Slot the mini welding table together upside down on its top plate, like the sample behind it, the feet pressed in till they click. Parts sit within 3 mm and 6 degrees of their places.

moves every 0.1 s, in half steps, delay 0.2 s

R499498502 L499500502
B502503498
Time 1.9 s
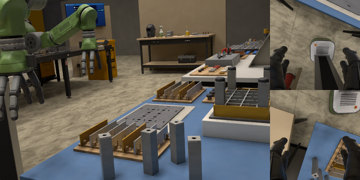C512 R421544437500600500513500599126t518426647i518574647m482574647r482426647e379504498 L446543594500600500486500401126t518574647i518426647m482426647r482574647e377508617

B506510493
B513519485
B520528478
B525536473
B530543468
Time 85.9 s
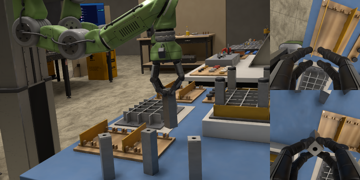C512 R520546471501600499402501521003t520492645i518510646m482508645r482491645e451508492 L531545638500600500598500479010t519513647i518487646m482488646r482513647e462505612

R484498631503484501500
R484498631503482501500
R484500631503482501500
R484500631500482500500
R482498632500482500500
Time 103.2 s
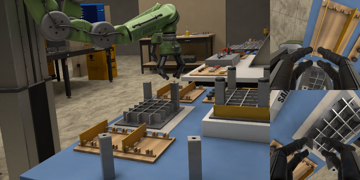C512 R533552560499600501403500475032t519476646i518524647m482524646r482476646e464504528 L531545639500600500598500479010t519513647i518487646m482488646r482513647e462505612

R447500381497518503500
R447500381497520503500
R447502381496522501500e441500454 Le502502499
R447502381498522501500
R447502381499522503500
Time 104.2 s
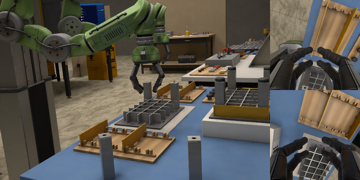C512 R505551497500600501401500513032t519476646i518524647m482524646r482476646e432511503 L531545638500600500598500479010t519513647i518487646m482488646r482513647e463505612

R447500381499522503500
R445502381499520503500
R445502383498518501500
R445504381498518501500
R443506382496518501500
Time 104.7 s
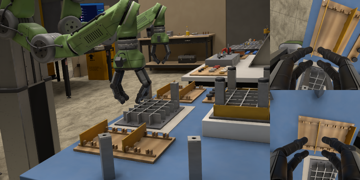C512 R491551465500600501405500532032t519476646i518524647m482524646r482476646e426510499 L531545638500600500598500479010t519513647i518487646m482488646r482513647e463505612

R443510390496516501500
R449518401498514501500
R460524423498510501500
R474532454498506501500
R487528479498504501500
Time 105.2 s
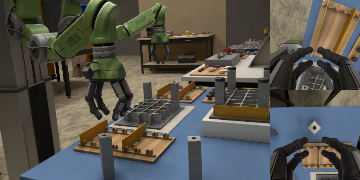C512 R477553435500600501411500546032t519476646i518524647m482524646r482476646e427510490 L531545638500600500598500479010t519513647i518487646m482488646r482513647e463505612

R494514494
R498502501
hold
R498500501
hold
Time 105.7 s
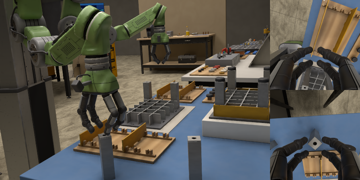C512 R474558429500600500413500549032t519476646i518524647m482524646r482476646e427512488 L531545638500600500598500479010t519513647i518487646m482488646r482513647e463505612

hold
R498502501
R499502503
hold
hold
hold
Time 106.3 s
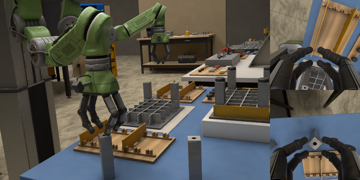C512 R474559429500600500413500549032t519476646i518524647m482524646r482476646e427512488 L531545638500600500598500479010t519513647i518487646m482488646r482513647e463505612

R498514501t500504500i500495500m500496500r500504500
R497528499499498498500
R497530499i500495500
R498524501t500504500i500495500m500496500r500504500
R498512501i500495500r500504500
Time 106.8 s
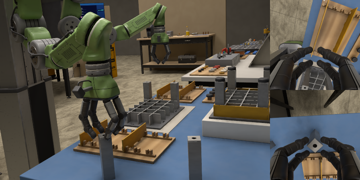C512 R474563429500600500413500549025t519480646i518520647m482521646r482479646e427514488 L531545638500600500598500479010t519513647i518487646m482488646r482513647e463505612

R498504501t500504500i500495500m500496500
Rt500504501i500495500m500496501r500504501
Rt500504501i500495500m500496501r500504501
Rt500504500i500495500m500496500r500504500
Rt500506500i500495500m500494500r500506500
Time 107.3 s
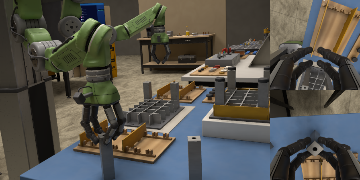C512 R474565429501600500413501549013t519485647i518514647m482516647r482484647e427516489 L531545638500600500598500479010t519513647i518487646m482488646r482513647e463505612

Rt500506500i500499500m500494500r500506500
Rt499500500m500498500r500501500
Rt499512494i500479490m500481491r500518491
Rt500524486i500463477m500466478r500534479
R498490501t500525486i500464477m500466478r500534478
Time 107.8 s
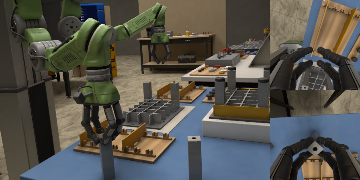C512 R474565429501600500413501549008t519488647i518512647m482512648r482487648e427516489 L531545638500600500598500479010t519513647i518487646m482488646r482513647e463505612

R498476501i500467478
R499456503t499525484i500463474m500465476r500537475
R502438512t499522487i500467479m500469480r500533480
R519430540500504500500t499525485i500463475m500465477r500536476
R535434570501510502500t498527482i500460470m500461472r500540471
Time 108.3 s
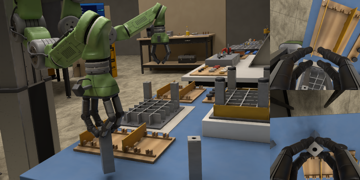C512 R474559429501600500413501549001t520492646i518508646m482509646r482490646e427514489 L531545638500600500598500479010t519513647i518487646m482488646r482513647e463505612

R550450595501516502500t498530480i500457466m500458468r500543467
R559470611500520500500
R562486619502522499500
R558494622502524499500
R550498622502526499500
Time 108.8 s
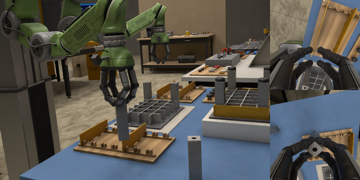C512 R487546452500600499420501559000t520492645i518508646m482509646r482490646e427509494 L531545638500600500598500479010t519513647i518487646m482488646r482513647e463505612

R545498626502526499500
R538498629502528499500
R528498632504528499500
R512498635504528499500
R496498632502528499500
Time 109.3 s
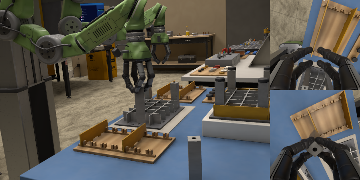C512 R500546486500600498437501577000t520492645i518508646m482509646r482490646e429511501 L531545638500600500598500479010t519513647i518487646m482488646r482513647e463505612

R476498619502526499500
R455500609502522499500
R432502602502522499500
R418506596502522499500
R416514580503518501500
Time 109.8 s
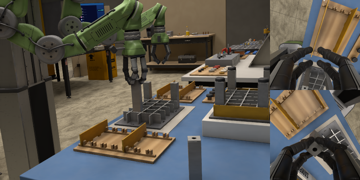C512 R495546518500600498456502590000t520492645i518508646m482509646r482490646e425512506 L531545638500600500598500479010t519513647i518487646m482488646r482513647e462505612

R429522561503514501500
R460538538503510501500
R490554520503506501500
R508556510
R510546505
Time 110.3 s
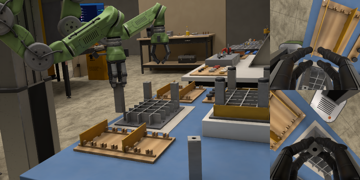C512 R479553535500600499469501595000t520492645i518508646m482509646r482490646e414517505 L531545638500600500598500479010t519513647i518487646m482488646r482513647e463505612

R504526501
hold
R496498499
hold
hold
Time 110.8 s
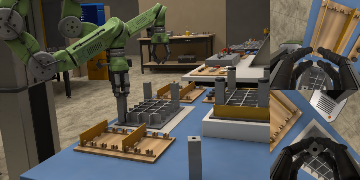C512 R481562537500600500470500595000t520492645i518508646m482509646r482490646e415525505 L531545638500600500598500479010t519513647i518487646m482488646r482513647e463505612

R501500497502500499500
R506502498504498501500
R506502500
R504502501t498529480i501457465m501458467r501543466e504496501
R504500501e503492501
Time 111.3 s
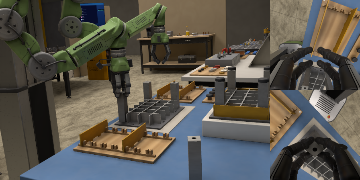C512 R482562537500600501469498595000t520492645i518508646m482509646r482490646e415525505 L531545638500600500598500479010t519513647i518487646m482488646r482513647e463505612

R503500501
R500504500
R497506499t498528481i501457466m501458467r501543467
hold
hold
